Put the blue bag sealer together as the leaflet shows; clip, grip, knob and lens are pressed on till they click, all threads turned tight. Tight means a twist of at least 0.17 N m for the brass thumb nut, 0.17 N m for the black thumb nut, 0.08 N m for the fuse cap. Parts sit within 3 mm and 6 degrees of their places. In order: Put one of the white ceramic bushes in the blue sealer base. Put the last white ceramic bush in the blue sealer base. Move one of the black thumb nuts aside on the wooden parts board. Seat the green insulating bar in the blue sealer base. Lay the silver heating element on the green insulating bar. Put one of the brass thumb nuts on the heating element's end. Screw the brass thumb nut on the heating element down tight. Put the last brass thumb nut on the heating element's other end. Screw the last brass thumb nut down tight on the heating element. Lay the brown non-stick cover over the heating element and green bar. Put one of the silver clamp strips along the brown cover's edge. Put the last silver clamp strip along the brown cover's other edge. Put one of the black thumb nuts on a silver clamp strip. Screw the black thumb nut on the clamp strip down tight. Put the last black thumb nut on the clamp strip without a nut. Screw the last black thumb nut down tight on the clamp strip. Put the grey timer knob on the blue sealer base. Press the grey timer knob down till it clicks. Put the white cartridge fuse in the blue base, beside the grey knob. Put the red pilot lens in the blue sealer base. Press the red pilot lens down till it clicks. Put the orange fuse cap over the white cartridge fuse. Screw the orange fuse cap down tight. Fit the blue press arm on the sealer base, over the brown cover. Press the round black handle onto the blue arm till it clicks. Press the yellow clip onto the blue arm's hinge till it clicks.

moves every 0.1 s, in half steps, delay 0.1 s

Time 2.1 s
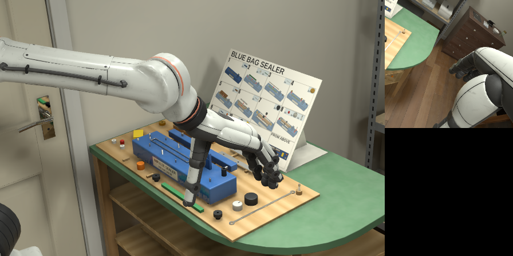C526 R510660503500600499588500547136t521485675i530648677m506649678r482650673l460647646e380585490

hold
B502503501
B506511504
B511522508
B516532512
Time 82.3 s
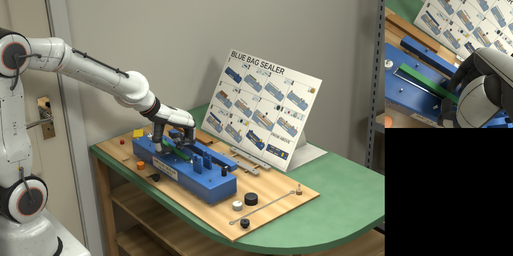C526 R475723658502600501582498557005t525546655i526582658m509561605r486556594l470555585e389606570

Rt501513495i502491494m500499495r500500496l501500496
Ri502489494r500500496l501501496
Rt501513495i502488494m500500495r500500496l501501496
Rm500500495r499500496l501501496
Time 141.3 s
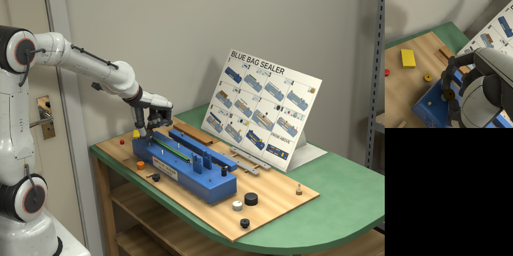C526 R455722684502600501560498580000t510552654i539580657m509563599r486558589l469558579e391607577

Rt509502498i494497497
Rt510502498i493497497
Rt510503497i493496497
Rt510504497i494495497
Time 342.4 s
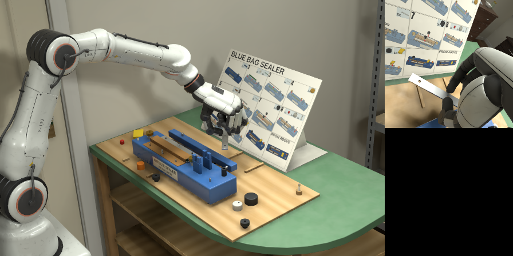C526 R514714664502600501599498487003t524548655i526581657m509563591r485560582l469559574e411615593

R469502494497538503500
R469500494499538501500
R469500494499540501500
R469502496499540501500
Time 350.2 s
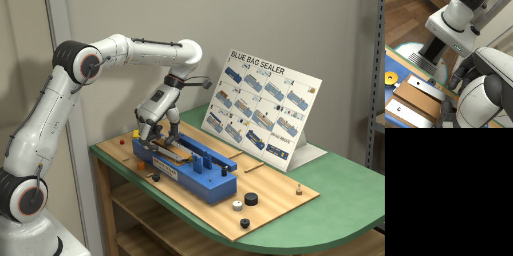C526 R465719657500600499423499436012t524543654i525590657m509562605r486558592l469556582e422628608

R494498503t500499500i499501500
R486498514l501499501
R472498529500502500500r500499500
R456500547500504500500
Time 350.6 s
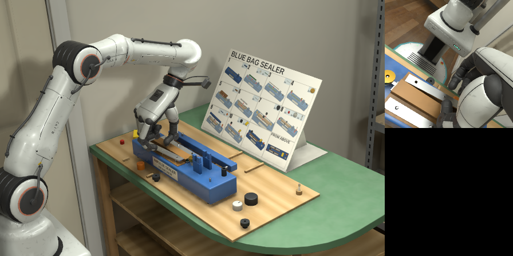C526 R464719659500600499423499436012t524543655i524591657m509562605r486558594l470556584e421628608

R453500550500504500500
R465500539501502501500
R483500519501502501500
hold
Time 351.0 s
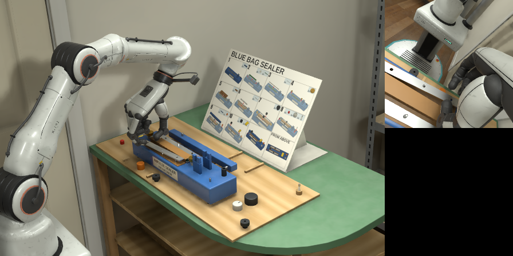C526 R455719668499600498422498438013t524542655i524591657m509562605r486557594l470555584e419630613

hold
hold
hold
R499502499
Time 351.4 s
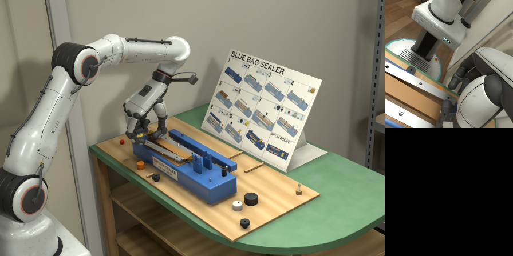C526 R454719669499600499421498438013t524542655i524591657m509562605r486557594l470555584e419631614

R497506497
R499508496
R500506497
hold
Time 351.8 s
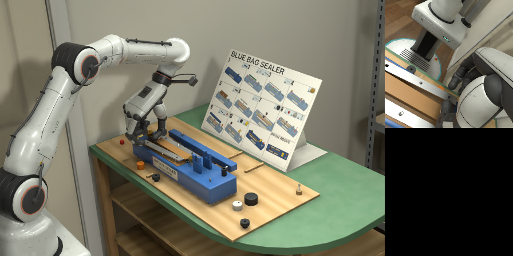C526 R454721669499600499421498438013t524542655i524591657m509562605r486557594l470555584e419631614

hold
Rt500503501i500497500
Rt500505501i501495500
Ri501495500
Rt500503500i501495500
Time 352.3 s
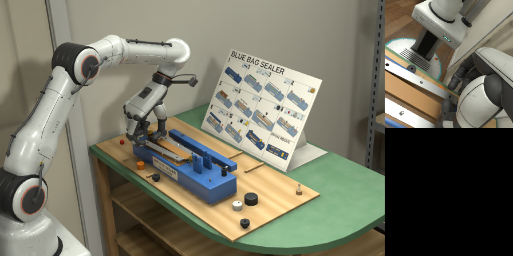C526 R454721669499600499421499438007t524546655i525588657m509562605r486557594l470555584e419631614

Rt500502500i500495500
Rt500502500i500495500
Rt500503500i500495500
Rt500499500i500498500
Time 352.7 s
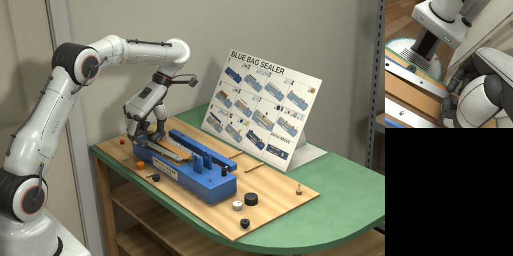C526 R454721669499600499421499438002t524549655i525583657m509562605r486557594l470555584e419631614

Rt500501499i500497498m499500499r500500499
Rt501503498i501496497m500500496r500500496l501501497
Rm500500495l501501496
Rt501505498i501495498m500500495r500500496
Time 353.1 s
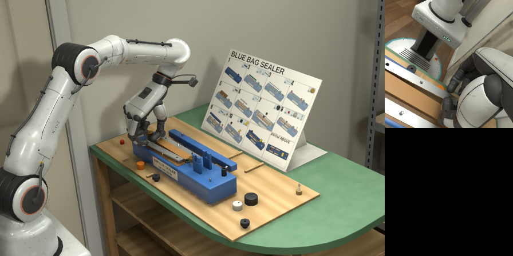C526 R454721669499600499421499438002t524548655i526582657m509562603r486557593l470555583e419631614

Rt500504498m500500495r500500496l501501496
Rm500500496r500500496
Rm500500496r500501496l500501497
Rm500500496r500501496l500501497
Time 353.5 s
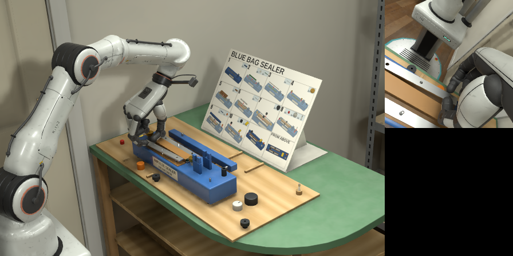C526 R454721669499600499421499438002t525548655i526582657m509562597r486557587l470557578e419631614

R501498499
Rm500501497r499501497l500501498
R503498500
R503498500m500501499r499502498
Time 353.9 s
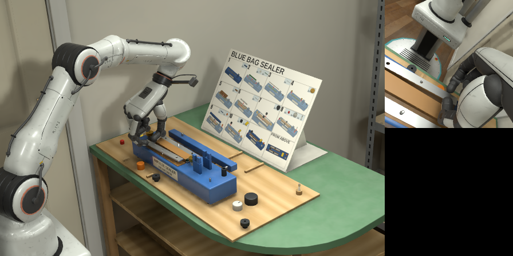C526 R454721670499600499421499438002t525548654i526582657m509563592r486558583l469558575e420631614

hold
hold
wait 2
Rt500502500i500498499
Rt500501500i500500501
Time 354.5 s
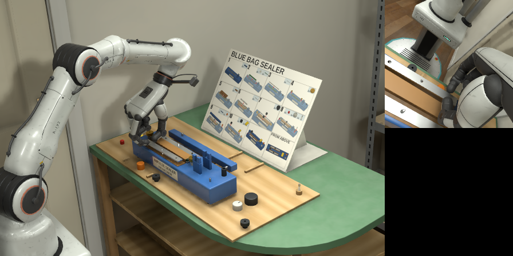C526 R455721670499600499421499438003t525548655i526582657m509563591r485559582l469559574e420631614

Rt500499500i500501500
Rt500498500i500502500
Rt500496500i500503499
Rt500496500i500503500
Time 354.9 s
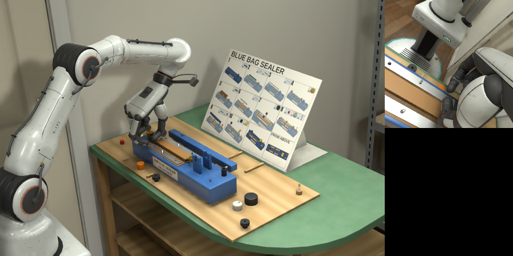C526 R455721670499600499421499438004t525548654i526583657m509563591r485559582l469559574e420631614

Rt500493500i499507499m500499505r500499503l501498503
Rt500494500m500500508r500500505l501497504
Rt500495500i499503499m500500509r500499505l500499503
Rt500497501m500500508l500499502
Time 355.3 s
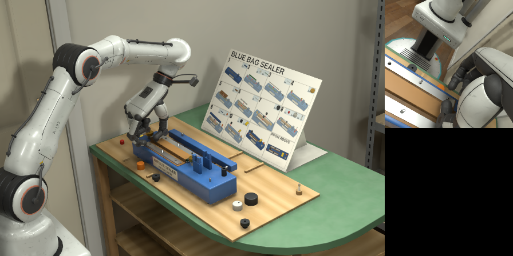C526 R455721670499600499421499438014t524541654i525590656m509562598r486559585l469556578e420631614

R500494497m500499505r500500503l500500502
R500486497m500500503r500500503l501500502
R500484497t500502500r500500503l501500502
R499490499t500505500m499500501r500500503l501500502
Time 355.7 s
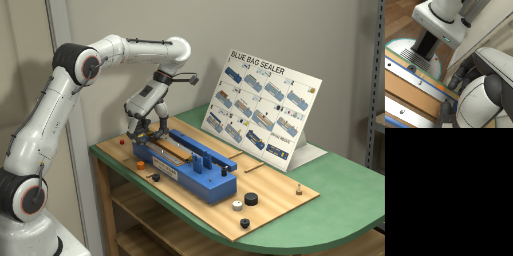C526 R455719670499600499421499438016t524539655i525590656m509562604r486558589l469556580e420631614

Rr500500503l500500502
Rm500500501r500500503l500500503
Rr500499502
R500492494t500496499i500504500l501500502
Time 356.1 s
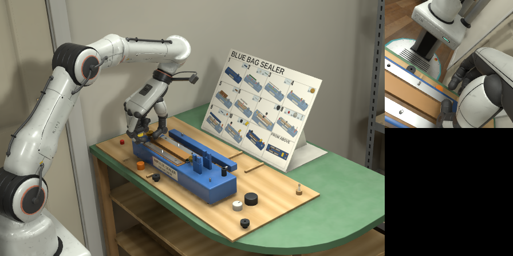C526 R455719670499600499421499438011t524543655i525590656m509562605r486558593l469556584e420631614

R500480494
R509466486t500497500
R522454471
R538456447500498500500
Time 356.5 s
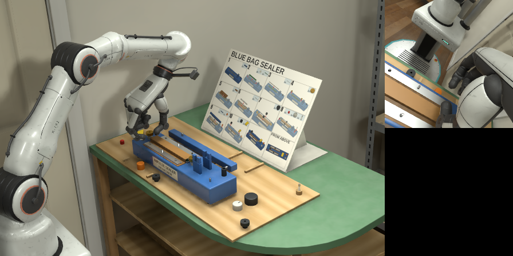C526 R457712667499600499422499438017t524540655i525594656m509562605r486557594l470556585e419629611

R551474426500496500500
R563490410500496500500
R570498400499496501500
R572500399497496500500
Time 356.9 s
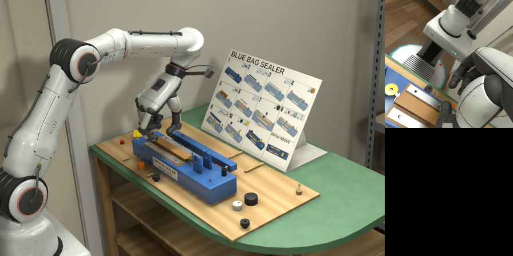C526 R468709652499600500423499436017t524540655i525594656m509562605r486557594l470556585e421625605

R573500400497496500500
R572500399497496500500
R573500397497496500500
R572500399499496499500
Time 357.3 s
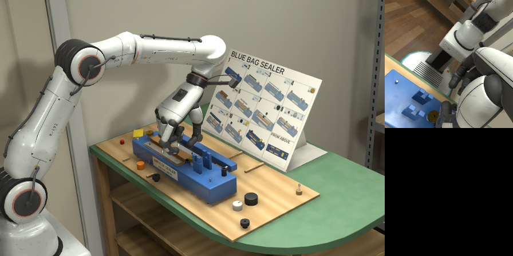C526 R484709631498600500425498434017t524540655i525594656m509562605r486557594l470556585e426624597

R573500397499496499500
R572500399496496498500
R575502399496496498500
R573508400499496499500
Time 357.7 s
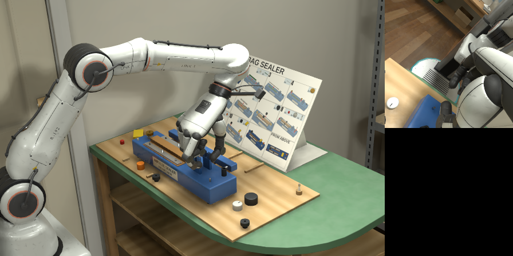C526 R500709609497600500427498432017t524540655i525594656m509562605r486557594l470556585e432625590

R573518400499494499500
R567536405
R563558412497496497500
R548570432
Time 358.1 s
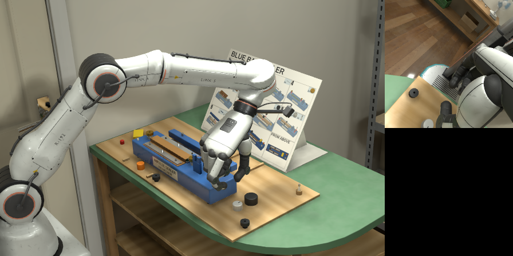C526 R516714588497600500429498429017t524540655i525594656m509562605r486557594l470556585e441630584

R532574456
R518560475
R506540489
R499520499500498497500
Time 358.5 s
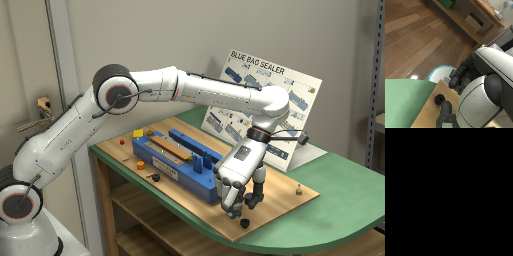C526 R522729579497600499430498429017t524540655i525594656m509562605r486557594l470556585e448636581

hold
R499500501
hold
hold
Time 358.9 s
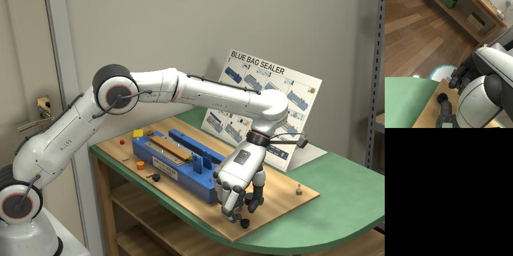C526 R522731579498600499430498428017t524540655i525594656m509562605r486557594l470556585e448636581

hold
R497514500
R496528498
R496528498
R497518500
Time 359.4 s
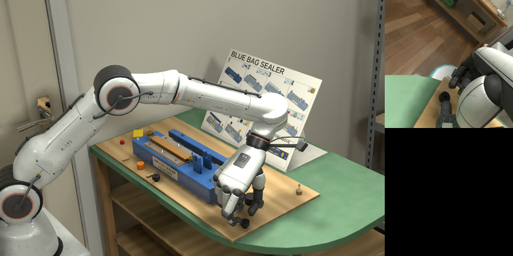C526 R522734579498600499430498428017t524540655i525594656m509562605r486557594l470556585e449637581

R499512499
R499510499
hold
hold
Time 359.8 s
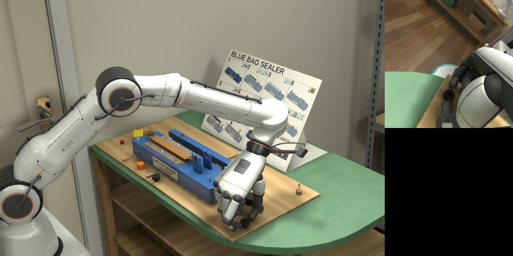C526 R522738579498600499430498428017t524540655i525594656m509562605r486557594l470556585e449638582

hold
Rt500507500i500495500
hold
Ri500495500
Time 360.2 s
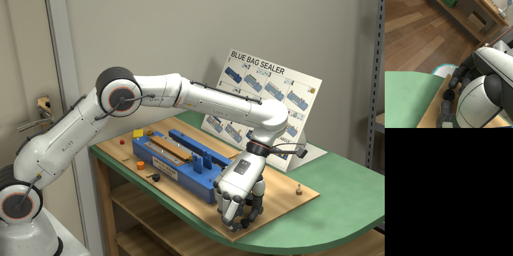C526 R522738579498600499430498428010t524545655i525590656m509562605r486557594l470556585e449638582

Ri501495500
Rt500497500i500499500
Rt500498499i500499499m500500499l500500499
Rt500501498i500497498m500500496r500500496l500500497
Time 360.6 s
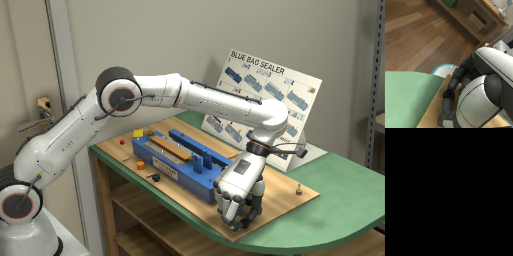C526 R522738579498600499430498428010t524544655i525588656m509562605r486557594l470556584e449638582

Rt501505498i501494498m500499495l501501496
Rm500500495r500500496l501501496
Rm500500495r500500496l501501496
Rt500504499m500500496r500501496
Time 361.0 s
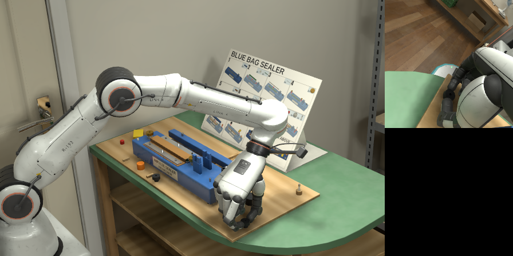C526 R522738579498600499430498428007t525545654i525586656m509562599r486557588l470557579e449638582

Rt500505499m500500496r500501496l501501497
Ri500495499m500500496r500501496l500501497
R497494500i501495499m500500496r500501496l500501497
R499488499i501495498m500500496r500501496l500501497
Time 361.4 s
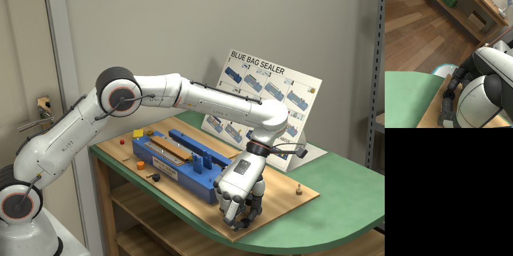C526 R522738579498600499430498428007t524546654i525586656m509562594r486558584l470558576e449638582

R496474504500496500500
R488456514500492500500m500501497r499502498l500501498
R475440532500482500500
R461430551500470500500m500502499r499502499
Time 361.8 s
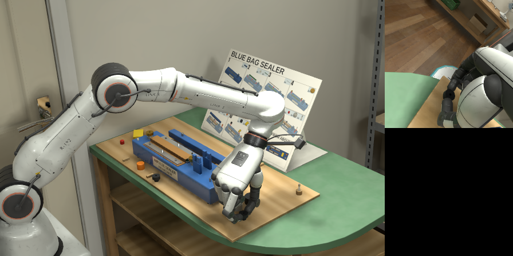C526 R520729583498600500436499424007t524546654i525585656m509563589r486560580l469560573e444633582

R447426569499460501500
R439426581499454501500
R434432587499450501500
R431444587500450500500
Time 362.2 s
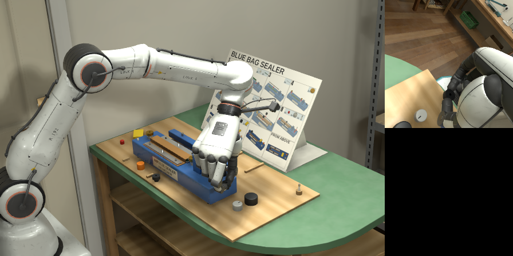C526 R509715597499600499460498408008t524546654i525585656m509564589r485561580l469560572e432624586

R433462586500450500500
R436478586499450501500
R434488587500450503500
R434496587501450501500
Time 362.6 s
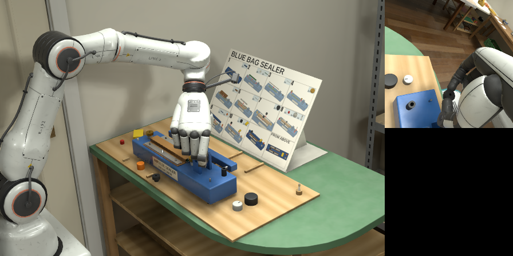C526 R493708619499600497503497400008t524546654i525585656m509564589r485561580l469560572e413614589

R434498585501450501500
R434498585501450501500
R434498585503450500500
R436500586503448500500
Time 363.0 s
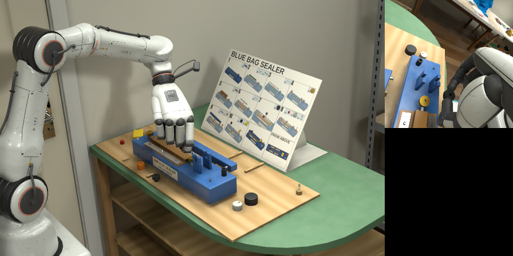C526 R479708638500600497541497409008t524546654i525585656m509564589r485561580l469560572e402612589

R440502579503452500500
R446508571501458501500
R458520554503466503500
R472538535504478502500
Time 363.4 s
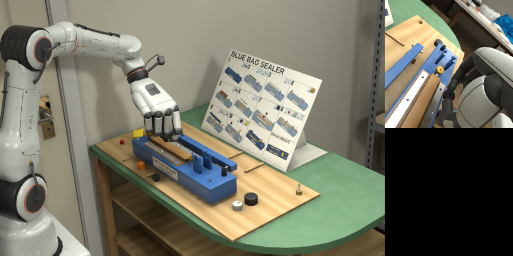C526 R467710654501600496568497427008t524546654i525585656m509564589r485561580l469560572e397611590

R487542518504488502500
R496534507
R500518497
hold
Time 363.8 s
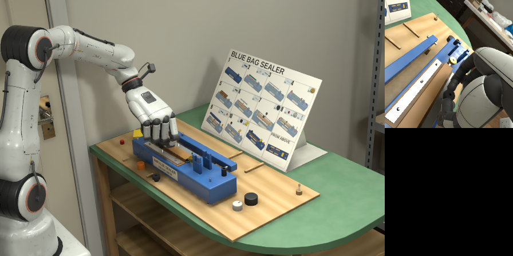C526 R465718657500600497572498431008t524546654i525585656m509564589r485561580l469560572e397611592

hold
hold
hold
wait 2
R501500499t502505498r500501499
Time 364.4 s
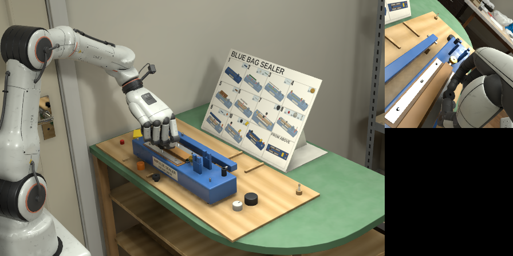C526 R465718656500600498572499430008t524546654i525585656m509564589r485561580l469560572e397611592

hold
hold
R500498497
hold
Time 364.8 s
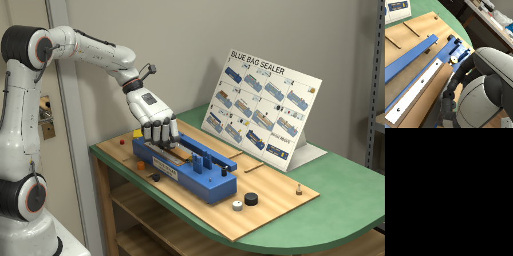C526 R465718656500600498572499430008t525546654i525585656m509564589r486561579l469560572e397611592

hold
R499500496
R497502494
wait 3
R501502499
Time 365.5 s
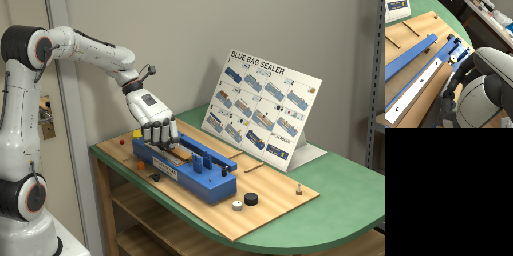C526 R465718656500600498572499430008t525546654i525585656m509564589r486561579l469560572e397611592

R501504499
R500504497
R500502497
hold
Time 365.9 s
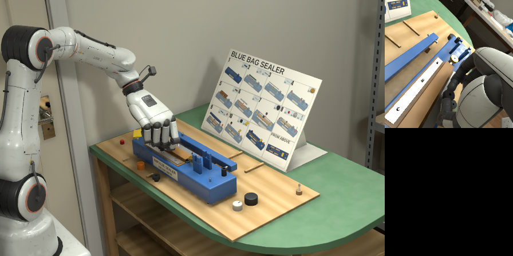C526 R465719656500600498572499430008t525546654i525585656m509564589r486561579l469560572e397612592

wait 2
R499500499
R499504499
R500506497500500497500
R500504497
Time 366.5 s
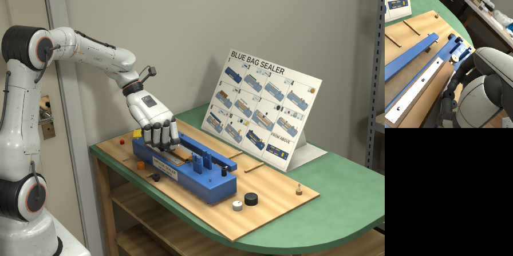C526 R465720656500600498572499430008t525546654i525585656m509564589r486561579l469560572e397612593

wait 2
Rt500503499i500498499
Rt500501500i500499500
Rt500499500i500501500
Rt500498500i500502500
Rt500498500i500502500
Rt500497500i499503500
hold
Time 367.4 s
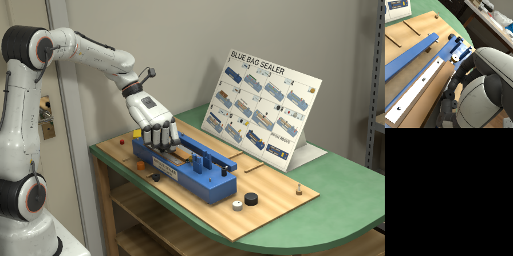C526 R465721656501600498572498430011t525543654i525588656m509564589r486561579l469560572e397612593

Rt500499500i500503500m500499505r500498503l501498503
Ri500502500m500499508r500496505l500498504
Rm500500508r500497509l501497508
Rm500500508r500499506l500499505
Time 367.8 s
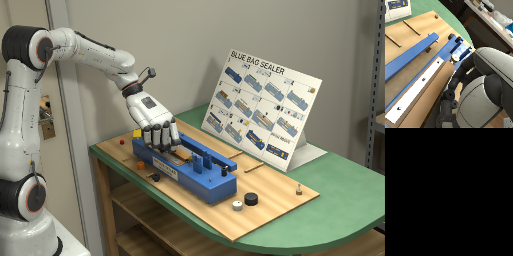C526 R465721656501600498572498430014t525541654i525591656m509563596r486558584l469558576e397612593

R499500499m500499507r500500504l500500504
Rm499499506r500500503l500500502
Rr500500503l501500502
Rm500500502r500500503l501500502
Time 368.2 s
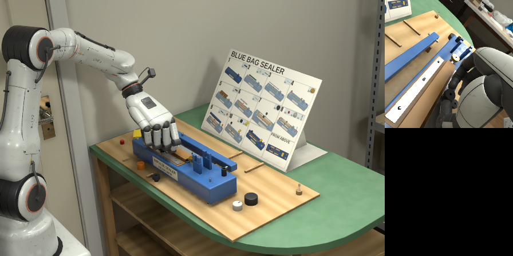C526 R465721656501600498572498430014t525541654i525592656m509562604r486557589l469557581e397612593

Rr500500503l501500502
hold
Rt499505500i500495500l501499502
hold
Rt500504500i501495500
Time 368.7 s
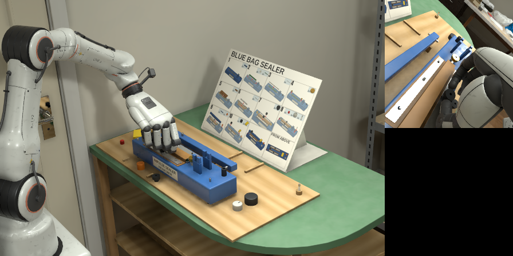C526 R465721656501600498572498430013t525543654i525591656m509562605r486557593l470556584e397612593

Rt500498500i500495500
Rt500498500i500499500
Rt500501499i500498499m500500498r500500498l500500498
Rt501505498i501496497m500499495r500500496l500500496
Rr500500496l501500496
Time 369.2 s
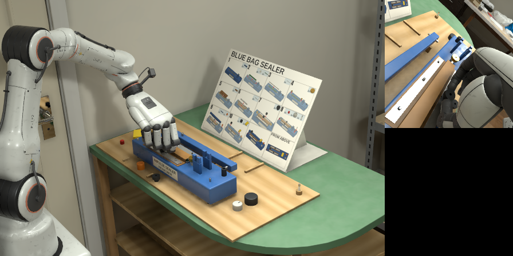C526 R465721656501600498572498430009t524544654i525587657m509562605r486557593l470556584e397612593

Rt501505499i501494498m500500495r500500496l501501496
Rm500500495r500500496l501501496
Rt500504499r500501496
Ri501495498m500500496r500501496l500501497
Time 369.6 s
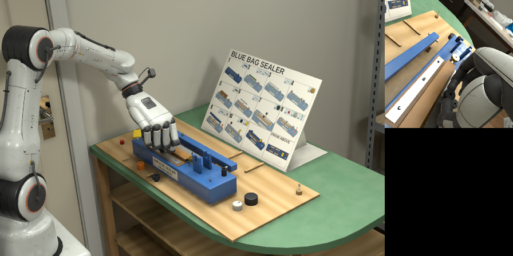C526 R465721656501600498572498430007t525545654i525586656m509561598r486557588l470557579e397612593

Rm500500496r500501496l500501497
hold
Rm500501496r499501496l500501497
hold
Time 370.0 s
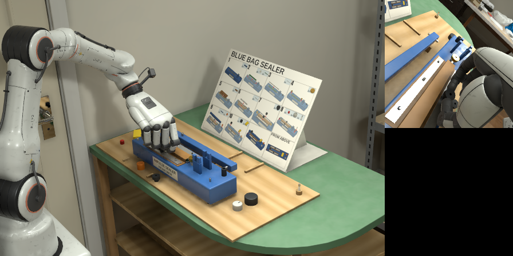C526 R465721656501600498572498430007t524545654i525586656m509561593r486558583l470558575e397612593

hold
Rm500502498r500502499l500501499
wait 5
Rt500502499i500498499m500500502r500500501l500500501
Rt500496500i500504500m500500503r500499503l500499502
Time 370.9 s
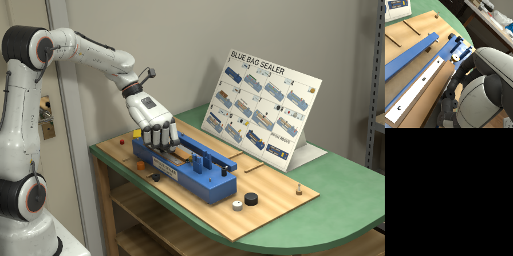C526 R465721656501600498572498430008t524545654i525586657m509564589r486560580l469560573e397612593

Rt498495500i502505500m500499504r500499504l501499503
Rt493497500i507502500m500499504l501499503
Rt487502500i512498500r500500503
Rt485507500i513494500m500500502l500500502
